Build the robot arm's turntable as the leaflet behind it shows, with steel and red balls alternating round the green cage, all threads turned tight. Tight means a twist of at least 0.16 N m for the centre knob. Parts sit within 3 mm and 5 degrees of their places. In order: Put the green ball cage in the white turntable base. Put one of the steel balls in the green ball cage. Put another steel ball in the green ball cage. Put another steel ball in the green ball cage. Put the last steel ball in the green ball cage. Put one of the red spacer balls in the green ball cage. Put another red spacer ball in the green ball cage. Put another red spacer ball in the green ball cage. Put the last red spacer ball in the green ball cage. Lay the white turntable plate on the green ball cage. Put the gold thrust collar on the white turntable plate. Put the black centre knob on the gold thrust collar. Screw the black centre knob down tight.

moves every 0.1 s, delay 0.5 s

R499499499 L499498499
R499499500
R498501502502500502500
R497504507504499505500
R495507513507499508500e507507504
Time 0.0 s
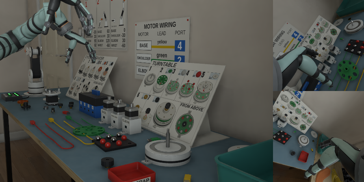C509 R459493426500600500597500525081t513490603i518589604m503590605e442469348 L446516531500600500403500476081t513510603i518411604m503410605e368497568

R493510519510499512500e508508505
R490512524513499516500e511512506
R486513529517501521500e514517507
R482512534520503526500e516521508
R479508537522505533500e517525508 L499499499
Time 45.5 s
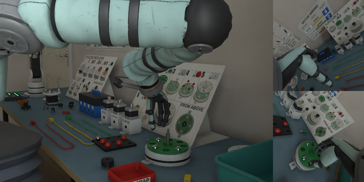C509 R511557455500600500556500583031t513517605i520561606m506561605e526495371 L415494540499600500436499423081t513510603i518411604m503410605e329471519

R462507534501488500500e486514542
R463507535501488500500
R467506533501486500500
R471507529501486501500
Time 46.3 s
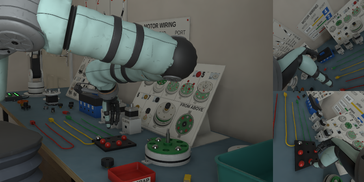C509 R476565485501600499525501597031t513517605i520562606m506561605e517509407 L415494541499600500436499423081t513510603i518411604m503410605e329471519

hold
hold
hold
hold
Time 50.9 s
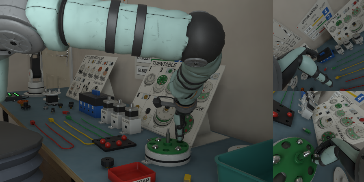C509 R534571467500600500515500599012t513526605i520550606m505552605e526498376 L416494540499600500436499423081t513510603i518411604m503410605e329471519

Rt500504499i500498499m500498499
R499497499t501500500i500499500m500499500
R499496499t500499500i500501500m500501500
R499495499t500499500i500502500m500502500
R498490500t500498500i500503500m500503500
R496481502t500497500i500503500m500503500
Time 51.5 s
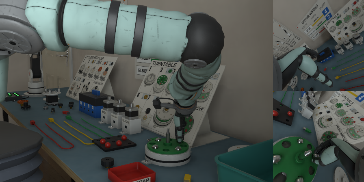C509 R534572467500600500515500599012t513526605i520550606m505552605e526498376 L415494540499600500436499423081t513510603i518411604m503410605e329471519

R489475507t500492500i500509500m500508500
R478473515500501500500t500494500
R468477520500502500500m500505500
R461486523500502501500
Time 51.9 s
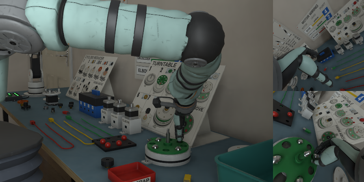C509 R533570467500600500515500599017t513524605i520552606m505554606e527497376 L416494540499600500436499423081t513510603i518411604m503410605e329471519

R459496523500502500500
R458502521500503500500
R456507517500503500500
R455510514500503500500
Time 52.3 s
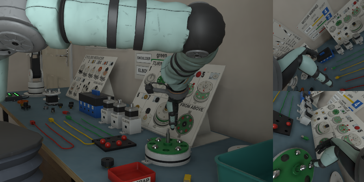C509 R525560473500600500516500599031t513518605i520561606m505561606e527494379 L415494540499600500436499423081t513510603i518411604m503410605e329471519

R456511507500504500500
R458512497500505500500
R466513492501504500500
R478514492
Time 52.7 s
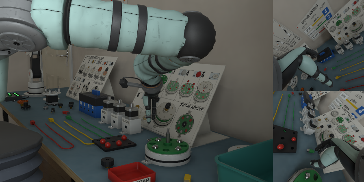C509 R509560482500600500520500598032t513517605i520561606m505562606e526497388 L415494541499600500436499423081t513510603i518411604m503410605e329471519

R489511493500501500500e497507503
R495504496
R499500499
R500499499
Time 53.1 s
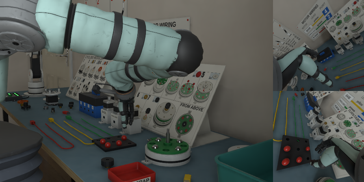C509 R489566483500600500527500596032t513517605i520561606m505562606e522507398 L415494541499600500436499423081t513510603i518411604m503410605e329471519

hold
R500504499t500507500i500493500m500494500
R500515499
R501521498i500493500m500494500
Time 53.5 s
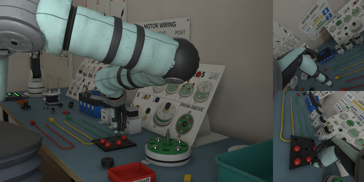C509 R486569482500600500528500596032t513517605i520561606m505562606e521508399 L415494540499600500436499423081t513510603i518411604m503410605e329471519

R500520499t500505500i500493500m500494500
R500514499t500505500i500493500m500494500
Rt500505500i500493500m500494500
Rt500500499m500494499
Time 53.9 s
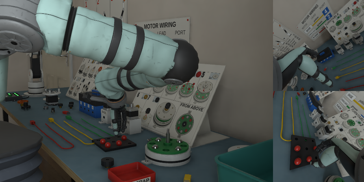C509 R486573482500600500527500596023t513521605i520557606m505558606e520511399 L415494540499600500436499423081t513510603i518411604m503410605e329471519

R500500499t500505499i499496499m500498499
Rt501511497i498494498m500496498
Rt501517495i498493497m499495497
Rt502518495i498492497m499494497
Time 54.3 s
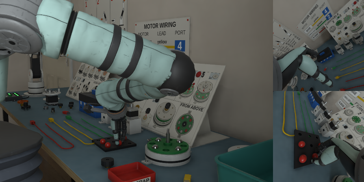C509 R486579482500600500527500596014t513524605i521550606m505551606e519515399 L415494540499600500436499423081t513510603i518411604m503410605e329471519

hold
hold
R503484498t501514496m500495498
R507470494500501500500t501513496i499493497
R519469484500505501500t501511496m500496498
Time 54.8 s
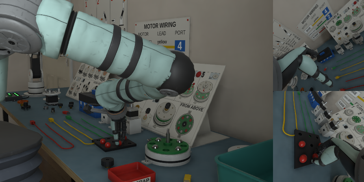C509 R486579482500600500527500596012t513525605i520549606m505550605e519515399 L415494540499600500436499423081t513510603i518411604m503410605e329471519

R533475475500510500500t501511497i499494498
R540482470500513500500t501510497e511478467
R541488469500513500500e508479466
R537497472500511500500m500496499
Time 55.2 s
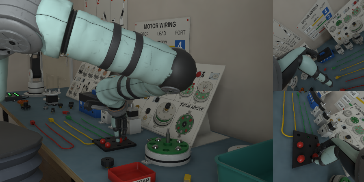C509 R487575481501600500528500596011t513526605i520549606m505550605e520513398 L415494541499600500436499423081t513510603i518411604m503410605e329471519

R531506477499509500500
R518514486499505500500t501509498
R506516495
R500510499
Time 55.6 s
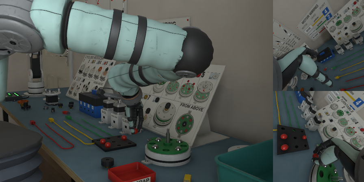C509 R501566471500600501542499591012t513525605i521549606m505551605e525504387 L415494540500600500436499423081t513510603i518411604m503410605e329471519

hold
R499499499m500497498
hold
hold
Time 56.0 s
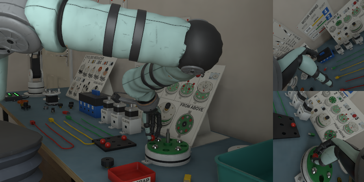C509 R512570463500600500551500586012t512525605i521549606m505551606e526501376 L415494540499600500436499423081t513510603i518411604m503410605e329471519

hold
hold
R499499500
hold
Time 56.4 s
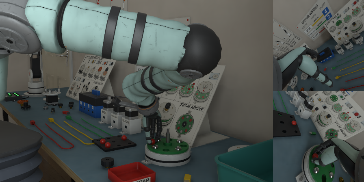C509 R512572463500600500551500586012t512525605i521549606m505550605e525503376 L415494540499600500436499423081t513510603i518411604m503410605e329471519

hold
hold
R500498499t501505499i499497499m500498500
R500497499t501500500i500500501m500499500
R499496499t500499500i500501500m500501500
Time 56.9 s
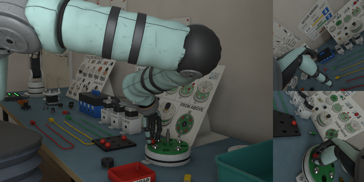C509 R512572463500600500551500586012t512525605i521549606m505551605e525503376 L415494540499600500436499423081t513510603i518411604m503410605e329471519

R499493499t500498500i500501500m500502500
R498485501t500498500i500502499m500503500
R495479505500501500500t500497500i500503500m500503500
R490482513500507500500t500493499i500511499m500508499
R485490521500513500500t500495500m500508500
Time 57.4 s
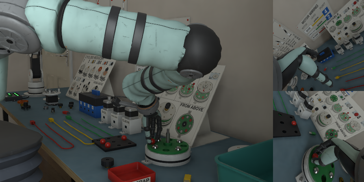C509 R512571463500600500551500586014t513524605i521550607m505551606e526503376 L415494540499600500436499423081t513510603i518411604m503410605e329471519

R482497526500516500500i499508499
R480500528500517500500t500499500e491512546
R480501527500517499500
R480501527500517499500
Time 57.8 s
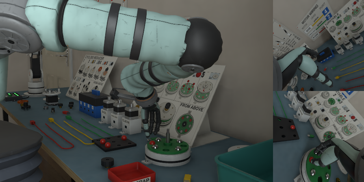C509 R510565466500600500555500583022t513520605i521554606m505555605e526501380 L415494540499600500436499423081t513510603i518411604m503410605e329471519

R480501527501517499500
R480501526501516499500
R481502525500516500500
R482503523500515500500
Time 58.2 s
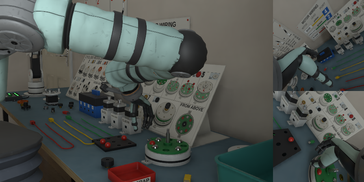C509 R502565478500600500574501567032t512517605i520562605m505561605e522506398 L415494541499600500436499423081t513510603i518411604m503410605e329471519

R487506517501510500500
R492509510501505500500
R497506503
hold
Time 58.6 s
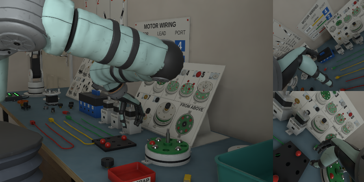C509 R493566490500600500589500546032t512517605i520562605m505561605e513510416 L415494541499600500436499423081t513510603i518411604m503410605e329471519

hold
hold
R500509499t500504500i500498500m500497500
R500520499t500507500i500496500m500495500
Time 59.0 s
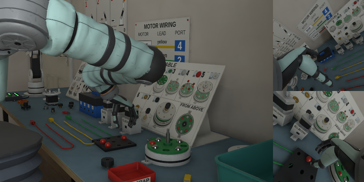C509 R489570496500600500593500537032t512517605i520562605m505561605e506513423 L415494541499600500436499423081t513510603i518411604m503410605e329471519

R500522498i500496500m500495500
R501518498t500506500i500496500m500495500
R500510498t500505500i500496500m500495500
Rt500505500i500496500m500495500
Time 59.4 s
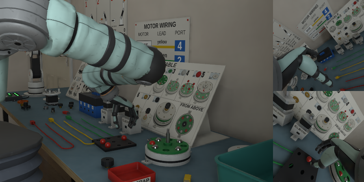C509 R490570496500600500593500537032t512517605i520562605m505561605e506513423 L415494541499600500436499423081t513510603i518411604m503410605e329471519

Rt500499500i500496501m500495500
Ri500496500m500499499
Ri500495500
Rt500500499i500493499
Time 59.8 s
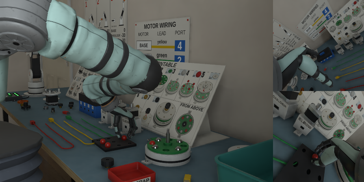C509 R490580495500600500593500537019t513524605i520557605m505555606e504518423 L415494541499600500436499423081t513510603i518411604m503410605e329471519

hold
Ri500496500
Rt501507499i500500499m500499500
Rt501510498i499499499m500498499
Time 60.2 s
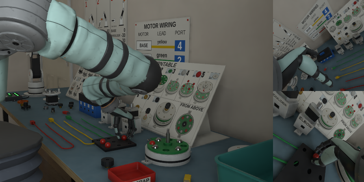C509 R490580495500600500593500537016t513523605i520552605m505553605e504518423 L415494541499600500436499423081t513510603i518411604m503410605e329471519

hold
Ri499496499m500498499
Ri499495498m500497499
R501498498t500508498i499494498m500496499
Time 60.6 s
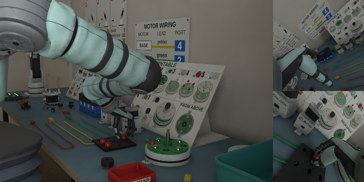C509 R490580495500600500593500537015t512522604i520548606m505553605e504518423 L415494541499600500436499423081t513510603i518411604m503410605e329471519

hold
hold
hold
R501484494t501507498i499496499e506489498
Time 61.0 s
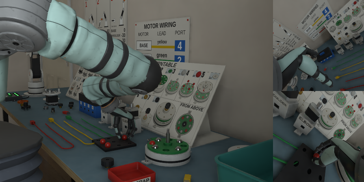C509 R490580495500600500593500537013t513526604i520550605m505553605e504518423 L415494541499600500436499423081t513510603i518411604m503410605e329471519

R505469486t501506499m500497499
R511470471500502500500i499497499
R517477458500504500500
R521484450499503500500t501507498i500496499
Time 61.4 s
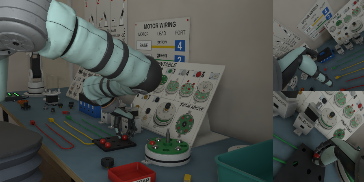C509 R490579495500600500593500537012t512526604i520549605m505552605e504518423 L415494541499600500436499423081t513510603i518411604m503410605e329471519

R522491447499502500500
R521495446499501500500
R522497447499499500500
R526496450
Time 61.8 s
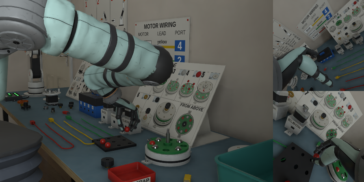C509 R494568484500600501594500534013t512525605i520549605m505552605e513511414 L415494541500600500436499423081t513510603i518411604m503410605e329471519

R531496455499499500500
R536501471499498500500
R538507489499498500500
R525513498t501505499i499497499m500498499e500499492
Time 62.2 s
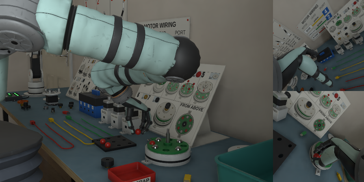C509 R503566464500600501594499533012t513526604i520549605m505552605e521508398 L415494541500600500436499423081t513510603i518411604m503410605e329471519

R509516499
R501510500t501506499m500497499
Rt501505499m500498499
Rt501504499i499498499
